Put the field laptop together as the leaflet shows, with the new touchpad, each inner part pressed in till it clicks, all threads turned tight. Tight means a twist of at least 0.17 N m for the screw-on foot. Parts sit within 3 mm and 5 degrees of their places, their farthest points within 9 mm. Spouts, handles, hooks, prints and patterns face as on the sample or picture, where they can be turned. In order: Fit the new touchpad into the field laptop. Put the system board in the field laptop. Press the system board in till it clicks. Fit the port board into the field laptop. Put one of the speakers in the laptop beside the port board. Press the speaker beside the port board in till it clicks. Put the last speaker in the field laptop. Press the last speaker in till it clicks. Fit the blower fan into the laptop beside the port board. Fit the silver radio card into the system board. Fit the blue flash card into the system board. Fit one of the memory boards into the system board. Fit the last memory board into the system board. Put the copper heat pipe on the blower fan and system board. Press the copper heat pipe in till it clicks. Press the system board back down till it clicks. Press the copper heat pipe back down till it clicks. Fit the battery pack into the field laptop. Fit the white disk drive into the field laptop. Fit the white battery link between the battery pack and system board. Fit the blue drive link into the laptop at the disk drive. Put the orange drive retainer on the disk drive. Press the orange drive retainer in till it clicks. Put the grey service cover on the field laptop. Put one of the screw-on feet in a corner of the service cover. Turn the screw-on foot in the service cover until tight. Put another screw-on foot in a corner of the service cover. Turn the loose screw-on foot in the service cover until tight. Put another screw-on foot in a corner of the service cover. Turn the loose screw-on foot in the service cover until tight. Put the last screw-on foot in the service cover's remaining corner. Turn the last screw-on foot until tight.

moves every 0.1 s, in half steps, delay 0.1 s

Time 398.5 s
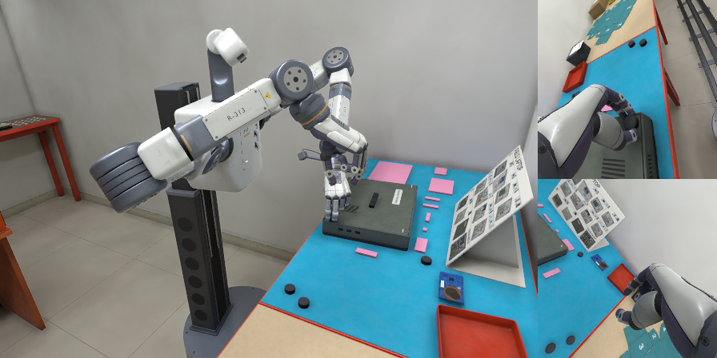C525 R537576405500600500599500487015t515525625i515568625m506543574r490541566l478539560e441559380 L544642484500600500506500600020t515472624i524437625m506437625r490457556l478458551e562539567

hold
Lt501484496i499507498m500505498
L499496498500498500500t501493498i499503499m500502499
L499496498500496500500t500501500i500499500m500499500
L497498499500490500500t500502500i500497500m500497500
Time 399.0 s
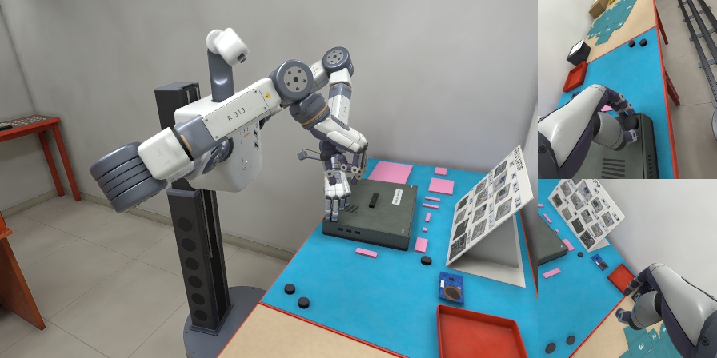C525 R537576405500600500599500487015t515525625i515568625m506543574r490541566l478539560e441559380 L544642484500600500506500600021t515473624i524437625m506437625r490457556l478458551e562539567

L497500499500460500500t500504500i500495500m500495500e529566537
L498500501500426500500t500505499i500492500m500492500r500501502l500501501
L501500502500402500500t501505499r500502506l501502505e532592508
L503500501499392498500t500502500r500501505l501503505
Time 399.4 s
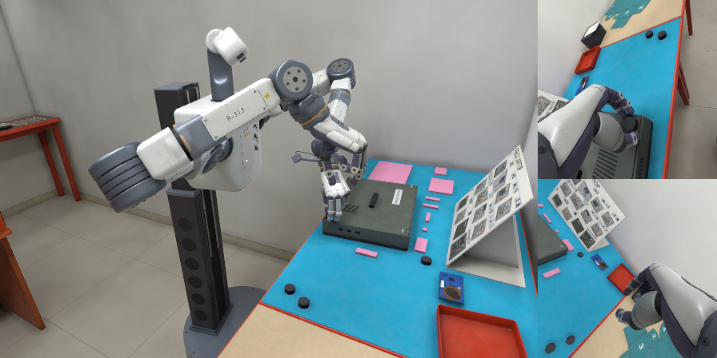C525 R536576405500600500599500487015t515525625i515568625m506543574r490541566l478539560e441558380 L544642484499600500474499597033t515478624i524430625m506431625r490458557l478458551e567549572

L501500497499390498500r500501503l501502505e509540426
L499500498502390499500r500500502l500500503
L500500500502390499500t500499500r500500502l500500503e490522393
L498502501502390499500t500499500r500500502
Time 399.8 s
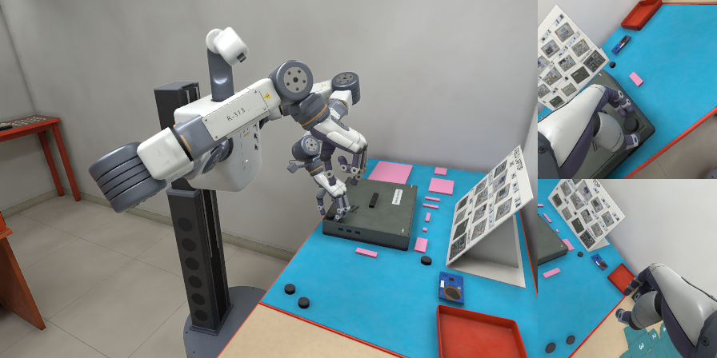C525 R536576405500600500599500487015t515525625i515568625m506543574r490541566l478539560e441558380 L544642484499600499412500547036t515479624i524428625m506428625r490459562l478460558e569561557

L499502503502390499500r500500502e480524400
L498502501503390501500r500500502l501500501e478520409
L498500501503390501500
L498502501502396499500e488558447
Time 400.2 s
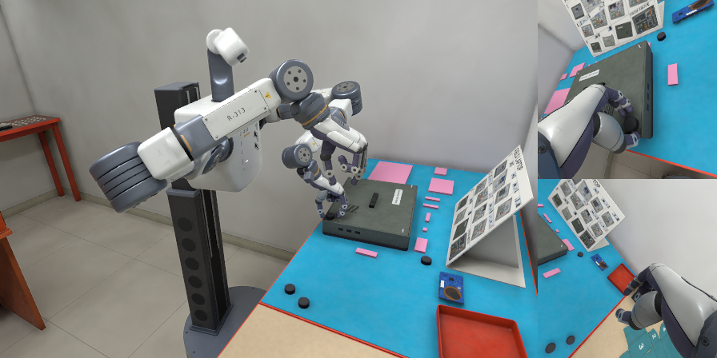C525 R536576405500600500599500487015t515525625i515568625m506543574r490541566l478539560e441558380 L545642484500600499401499485036t515479624i524428625m506428625r490459565l479461559e567564544

L498502501502428499500r500501501e493562468
L498502501502466499500
hold
hold
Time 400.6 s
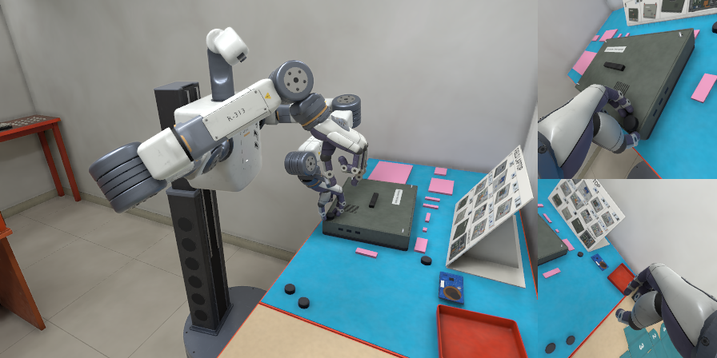C525 R537576405500600500599500487015t515525625i515568625m506543574r490541566l478539560e441558380 L544642484500600500416500446036t515479624i524428625m506428625r490460566l479461559e565574537

L500500500
hold
hold
L503502501
L503502501
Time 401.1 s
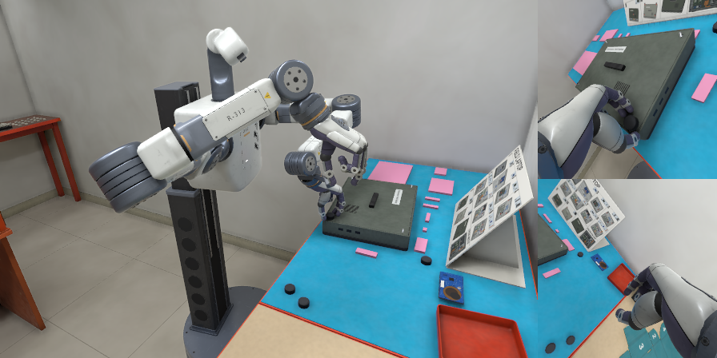C525 R536576405500600500599500487015t515525625i515568625m506543574r490541566l478539560e441558380 L544642484500600500416500446036t515479624i524428625m506428625r490460566l479461559e565574537

hold
hold
Lt500495500i500505500m500504500e500492500
L501500502
L501500502500502500500e497486497
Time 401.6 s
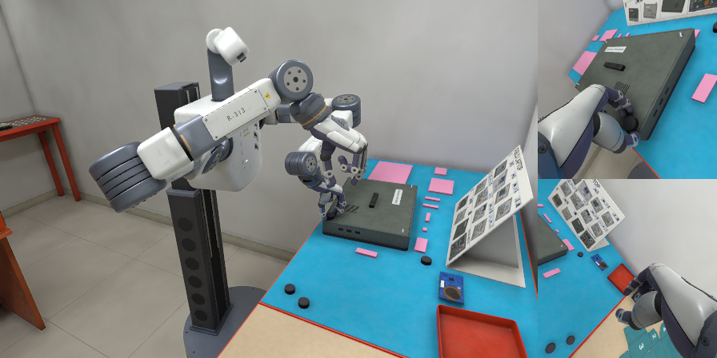C525 R536576405500600500599500487015t515525625i515568625m506543574r490541566l478539560e441558380 L545642484500600500416500446031t515477624i524430625m506430625r490460566l479461559e565573537

Lt500496500i500505500m500504500
L500500500500504500500t500501500
L500500500501508502500i500505500m500504500
L501500502500530500500i500505500m500504501e501472508
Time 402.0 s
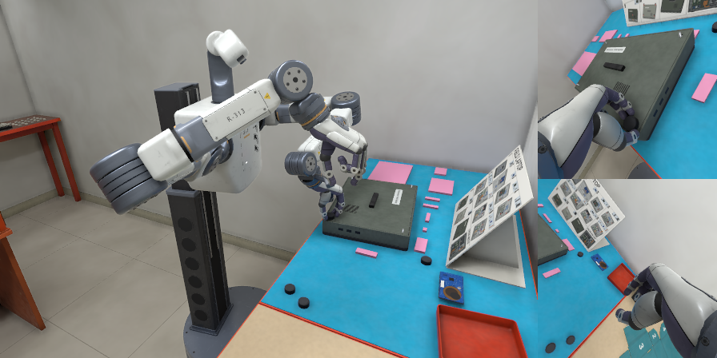C525 R536576405500600500599500487015t515525625i515568625m506543574r490541566l478539560e441559380 L545642484500600500415500448025t515475624i524436625m506435625r490460566l479461559e565571537

L500500500500556500500i500505500m500504501
L500500500500586500500i499500500m500504500
L499502498500606500500
L499502498500618500500t500493499i499505499m500503499
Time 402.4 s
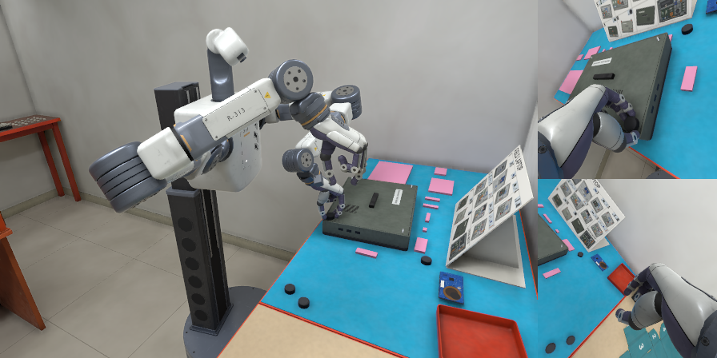C525 R536576405500600500599500487015t515525625i515568625m506543574r490541566l478539560e441558380 L545642484500600500403500478023t515476624i524438626m506438626r490460566l479461559e566566541

L499502498498620501500t501486497i499509498m500506497r500500497l500500498
L497500499499620503500t501483496i499510497m500507497e514472612
L498502501501622502500t501482495m500508496r500500497l501500497
L498502501500622500500t501483496i499510497r500500497e498464601
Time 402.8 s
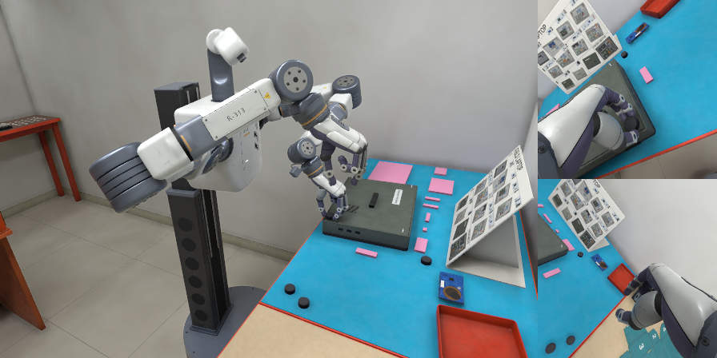C525 R536576405500600500599500487015t515525625i515568625m506543574r490541566l478539560e441559380 L545642484500600500415500553020t515474624i523439626m506439625r490460564l479461558e569560559

L496502502498620501500r500500497l501500498
L496502502499608503500t501484496r500500497l500500498e479430533
L496502502499594503500
L498500501501564502500m499509496r500499497l500500498
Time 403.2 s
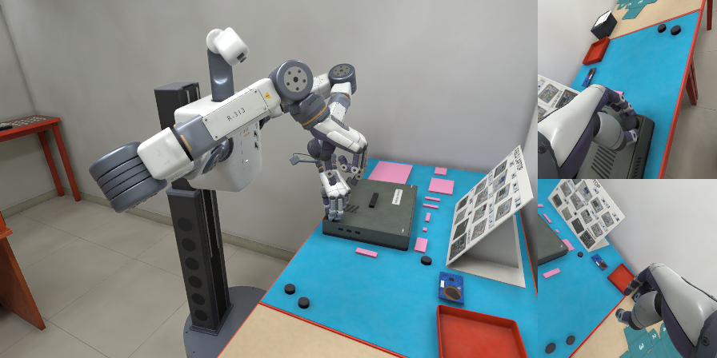C525 R537576405500600500599500487015t515525625i515568625m506543574r490541566l478539560e441558380 L544642484500600500478500598020t515473624i524438626m506438625r490460561l479461555e567552573

L501500502500532500500
L501500502t502485496r500499498l500499498
hold
Li498511496r499499498l500499498
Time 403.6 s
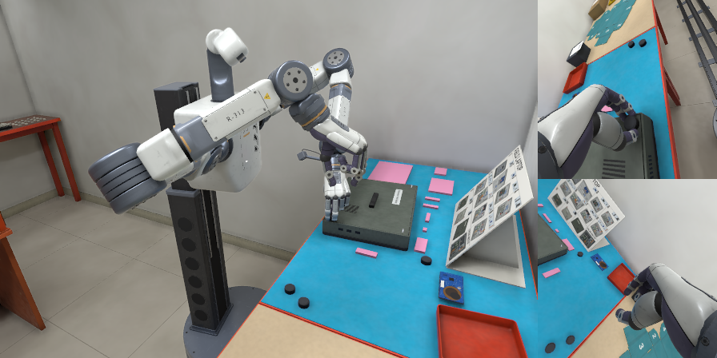C525 R536576405500600500599500487015t515525625i515568625m506543574r490541566l478539560e441558380 L544642484500600500507500600020t515473624i524438626m506438625r490459558l479460553e563540568

L500500500500500500500
hold
L501500502t503485496r500498499l500499499
hold
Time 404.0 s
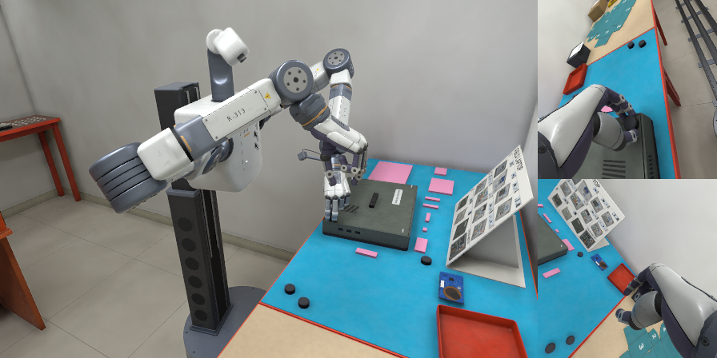C525 R536576405500600500599500487015t515525625i515568625m506543574r490541566l478539560e441558380 L544642484501600499508501600020t515473624i524438626m506439625r490458556l478459551e563540568

Lt502489497i498508497m500507497r500499500
L501500502503496501500t500496499i499503499m500502499r500501500
L501500502503494501500t500501500i500499500m500499500l500501501
L503500501501492502500t500503500i500497500m500497500r500501500
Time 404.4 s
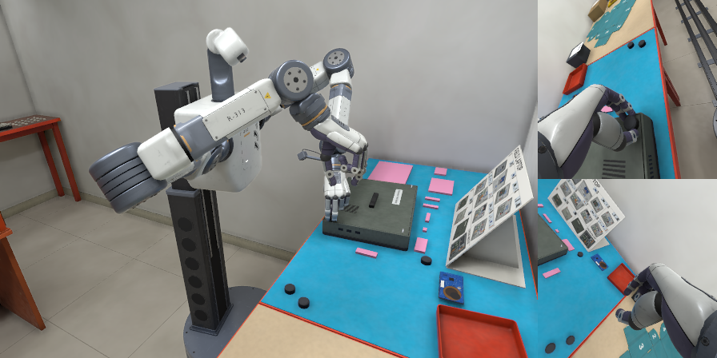C525 R537576405500600500599500487015t515525625i515568625m506543574r490541566l478539560e441558380 L544642484500600500508500600021t515474624i524437626m506438625r490458556l478458551e563540568

L501500502501486502500t500505500i500496500m500496500
L500502500503458501500t500508500i500489499m500490499r500502503l500500503e525562533
L500502500503426501500t500503500i500491500m500492500r500501506l501501503e531588532
L504500498500402500500i500495500r500501505l501501506
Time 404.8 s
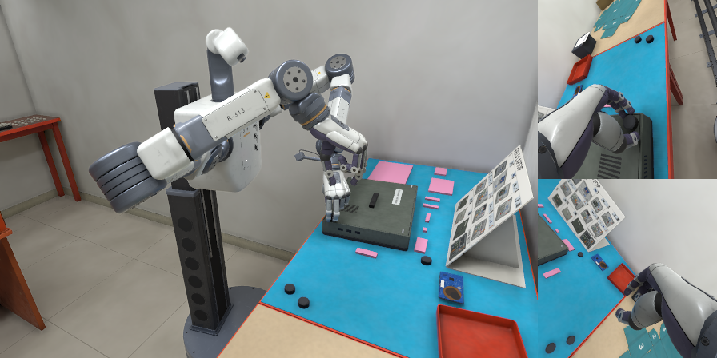C525 R536576405500600500599500487015t515525625i515568625m506543574r490541566l478539560e441558380 L544643484500600501490499600034t514480624i524430625m506431625r490459557l478459553e565545571

L504500500499392498500m501497501e520568465
L504500498499388498500r500499504l501501504
L501502497501388497500i499501500l500500502e502532401
L499502498502388499500m500501500
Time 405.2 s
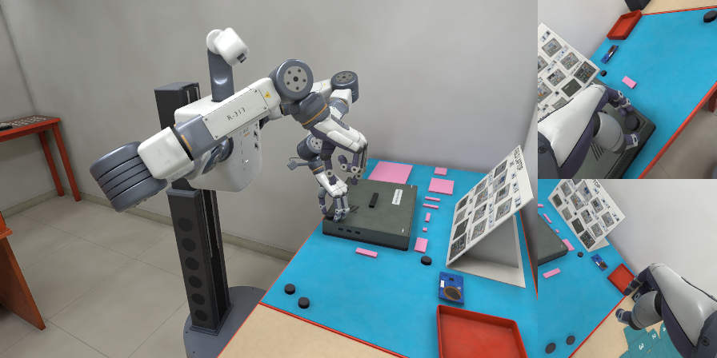C525 R536576405500600500599500487015t515525625i515568625m506543574r490541566l478539560e441558380 L545642484499600499428500570037t515479624i524427626m506426626r490459563l479461558e570559568

L498502501502390499500r500500502l500500501e488528394
L499502503502388499500e482528399
L499502503502388499500r500501501e476518406
L498502501503388501500
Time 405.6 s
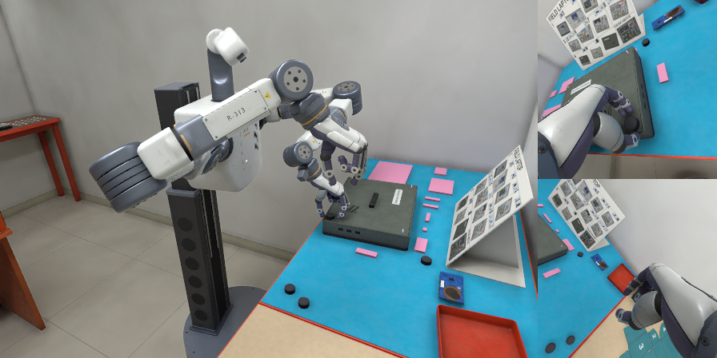C525 R536576405500600500599500487015t515525625i515568625m506543574r490541566l478539560e441559380 L545642484500600499400500495037t515479624i523428626m506428625r490459566l478461560e567566545

L497500499503394501500
L498500501503426501500
hold
hold
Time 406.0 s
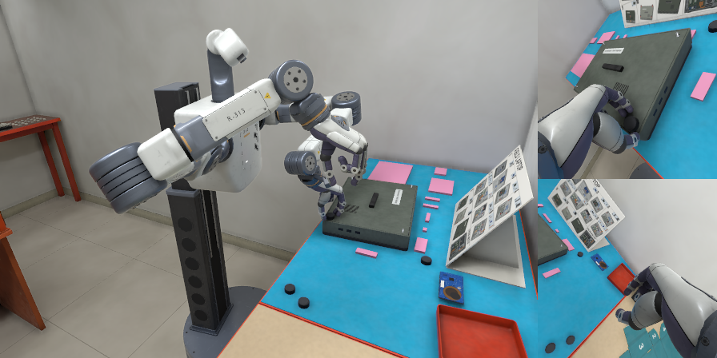C525 R537576405500600500599500487015t515525625i515568625m506543574r490541566l478539560e441559380 L545642484500600500416500447037t515479624i523428626m506427625r490460566l478461560e565572537

hold
L499502498500500500500
hold
hold
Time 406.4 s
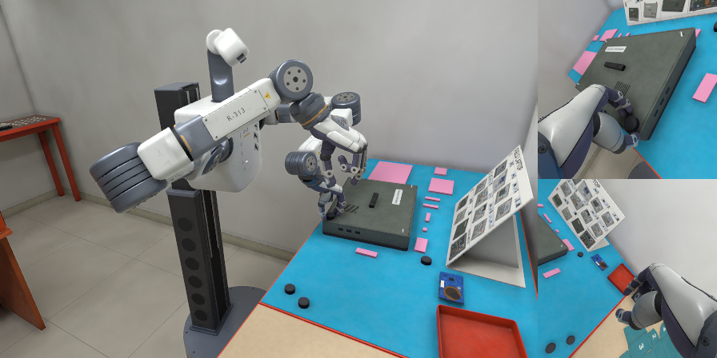C525 R536576405500600500599500487015t515525625i515568625m506543574r490541566l478539560e441559380 L545642484500600500416500446037t515479624i523428626m506427625r490460566l478461560e565572537

L500500500
Le501516502
Li501500500
Le504520505
hold
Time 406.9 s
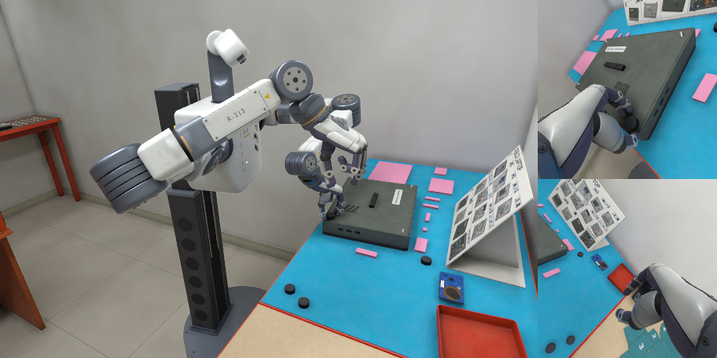C525 R536576405500600500599500487015t515525625i515568625m506543574r490541566l478539560e441559380 L545642484500600500416500446037t515479624i524428626m506428625r490460566l478461560e565574537

hold
hold
Li499500500
hold
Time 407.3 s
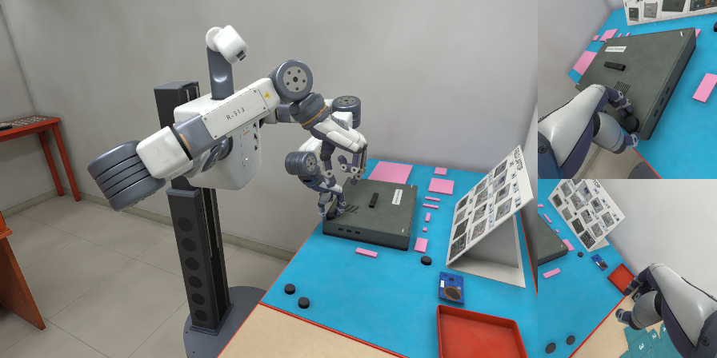C525 R536576405500600500599500487015t515525625i515568625m506543574r490541566l478539560e440558380 L545642484500600500416500446036t515479624i524428626m506428625r490460566l478461560e565575538

Lt500495500i500506500m500505500
Le499488498
L500500500500502500500i500506500m500505500
Lt500496500i500506500m500505500
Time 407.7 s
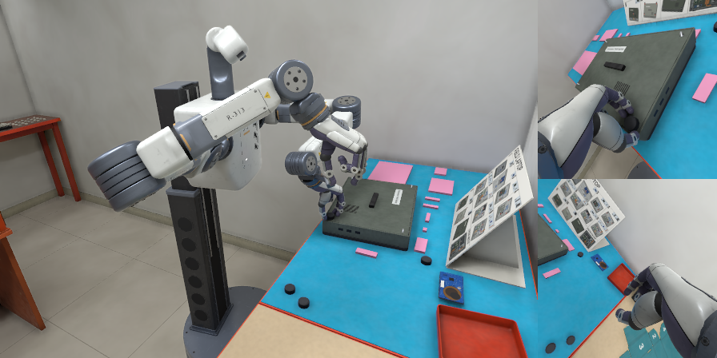C525 R536575405500600500599500487015t515525625i515568625m506543574r490541566l478539560e440558380 L545642484500600500416500447028t515475624i524433626m506432625r490460566l478461560e565573537

Lt500501500i500506500m500505500e500490500
L500500500500502500500i500506500m500505500
L500502500500512500500i500501500m500505500e497476497
L499502498500536500500m500506500
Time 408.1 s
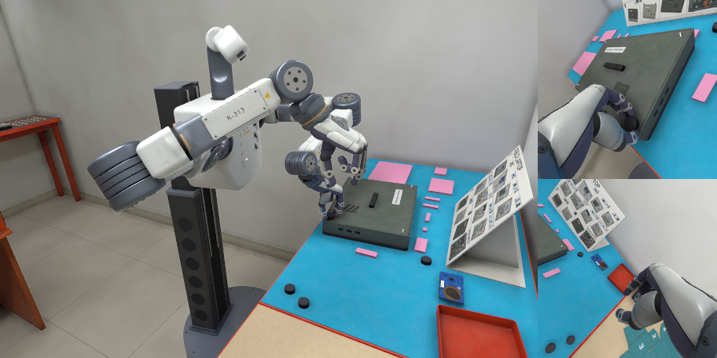C525 R536576405500600500599500487015t515525625i515568625m506543574r490541566l478539560e440558380 L545642484500600500415500447024t514476624i524437626m506437626r490460566l478461560e565572537

L499502498500564500500t501494499i499505498m500502498
L499502498501590502500t501487497i499508497m500504497r500500497l500500498
L499502498501608502500t502482496i498511497m500507496l501500497
L499500498498616501500t501487497i499508498m500507497r500500497
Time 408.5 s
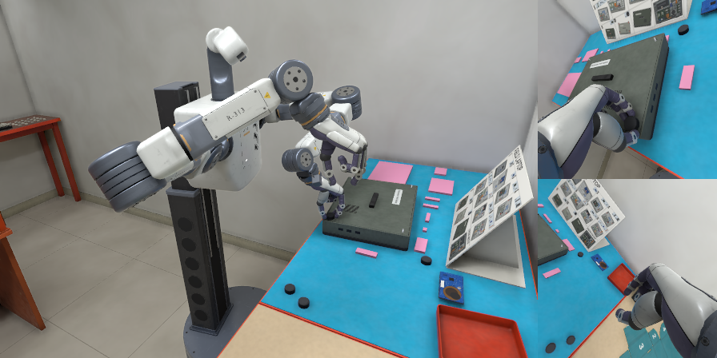C525 R536576405500600500599500487015t515525625i515568625m506543574r490541566l478539560e441558380 L545642484500600500402500481021t515474624i524438625m506438625r490460565l478461559e566567541

L499500498498620501500m499506498r500500497l501499497
L497500499498622501500t501486496i499509497m499507497r500500497e514470612
L497500499500622500500t502484496r500500497l501500498
L498500501500622500500i498510497m500507497r500500497l500500498e496458596
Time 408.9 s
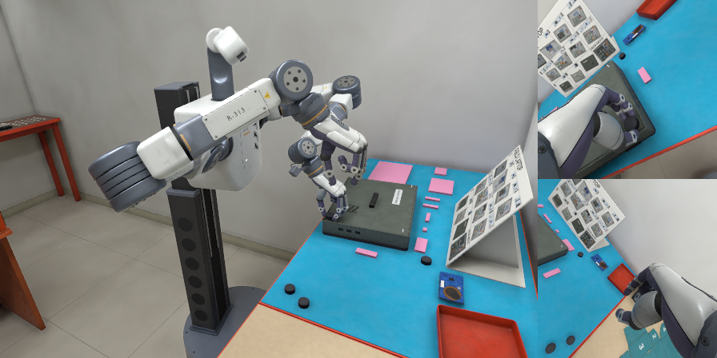C525 R536576405500600500599500487015t515525625i515568625m506543574r490541566l478539560e440558380 L545642484500600500417500556020t515474624i524439625m506439625r490460561l479460555e570561560

L498502501501616502500l500500498
L496502502499606503500r500499497l500500498e477424523
L496502502499592503500
L498500501498560501500t501485496l500499499
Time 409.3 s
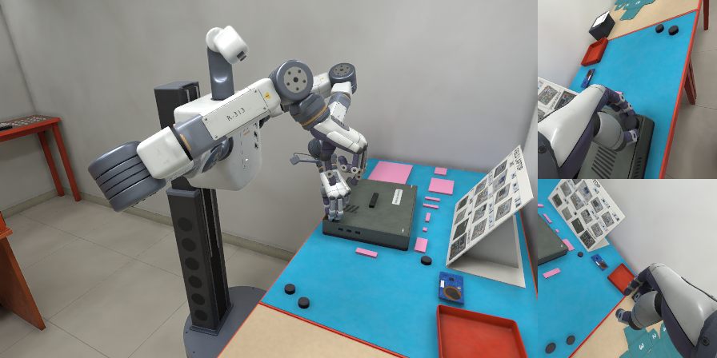C525 R537576405500600500599500487015t515525625i515568625m506543574r490541566l478539560e440558380 L544642484500600500487500599020t515473624i524438626m506438625r490459558l479460553e566546571

L500500500
L501500502501506502500r499499499l500499499
L501500502501500502500
hold
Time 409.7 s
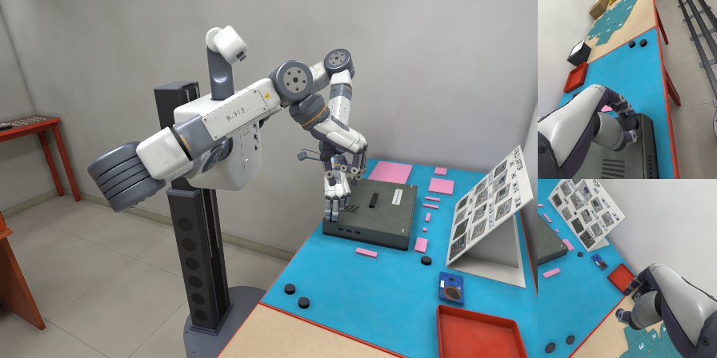C525 R536576405500600500599500487015t515525625i515568625m506543574r490541566l478539560e440558380 L544642484500600500507500600020t515473624i524438626m506438625r490459556l478459552e563540567

L500500500500500500500t501485496r500498499l500499499
hold
hold
hold
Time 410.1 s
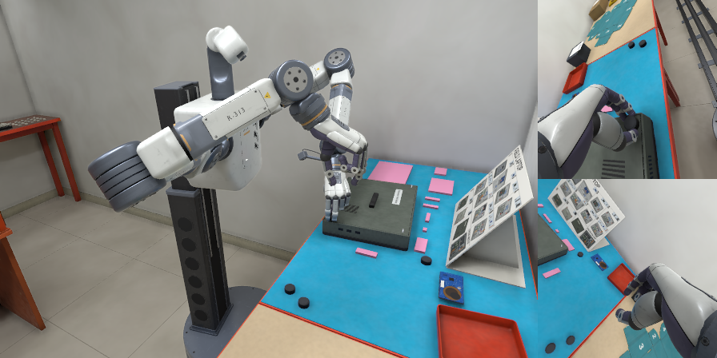C525 R536576405500600500599500487015t515525625i515568625m506543574r490541566l478539560e440558380 L544642484500600499507501600020t515473624i524438626m506438625r490457555l478458550e563540567

L500500500500500500500
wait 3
L500500500500498500500t501488497i499508498m500505498
L501500502502496499500t500496499i500503499m500502499
L501500502502496499500t500501500i500499500m500499500
L500500500502490499500t500503500i499497500m500497500
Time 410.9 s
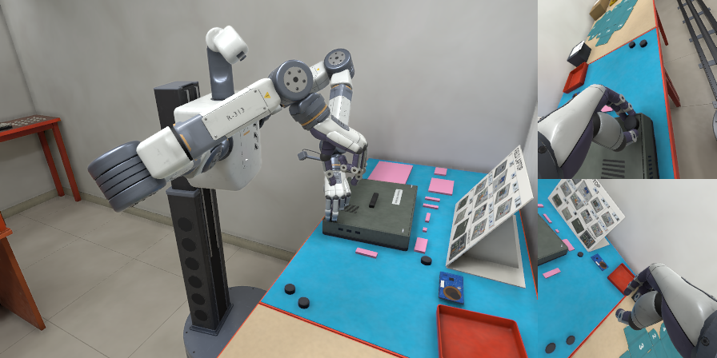C525 R536576405500600500599500487015t515525625i515568625m506543574r490541566l478539560e440558380 L544642484500600500506500600021t514474624i525438626m506438625r490457555l478458550e564540568

L498502501502460499500t500505500i499495500m500495500e526564534
L499502503500426500500t501508500i500488499m500490500r500502504l500502504e533594536
L503502503500400500500t501504500i500487499m500492500l500501503
L504500500500392500500t500501500i500489499r500502507l501502506e518572466
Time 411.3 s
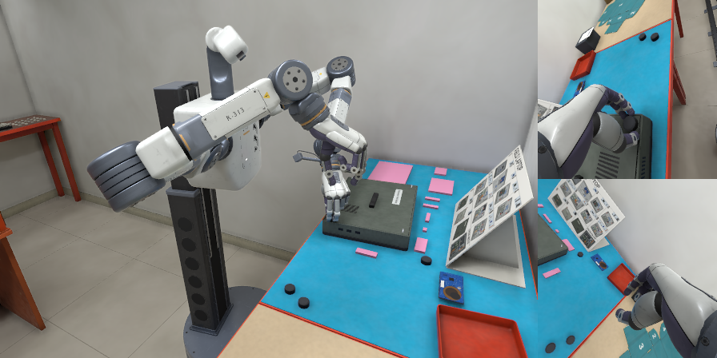C525 R536576405500600500599500487015t515525625i515568625m506543574r490541566l478539560e440558380 L544642484500600501483499599031t515479624i524433625m506432625r490457556l478459551e567550573

L501500497500390500500t500498500i500499500m500498500r500500504l501501503e508548429
L498500496499390498500i500503500r500500503l500500502
L499500498501388497500i500504501r500500502l500500502e495532393
L500500500502388499500r500500502
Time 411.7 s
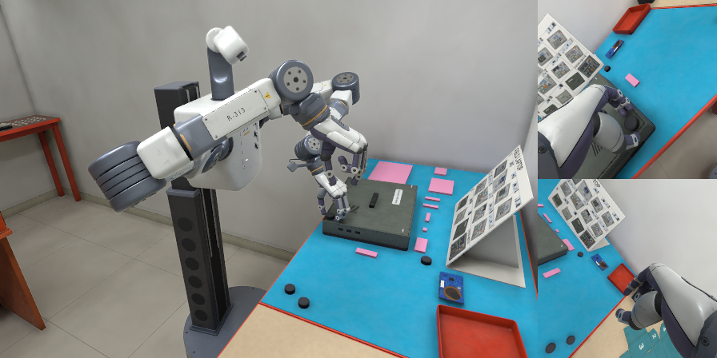C525 R536576405500600500599500487015t515525625i515568625m506543574r490541566l478539560e441558380 L545642484499600500423500563038t515479624i524425625m506427625r490459562l478460556e570561563

L501500502502388499500r500500502e482524399
L498502501502388499500m500501500r500500502l501500502e476524406
L498502501502390499500
L496502500503394501500r500501501e479540437
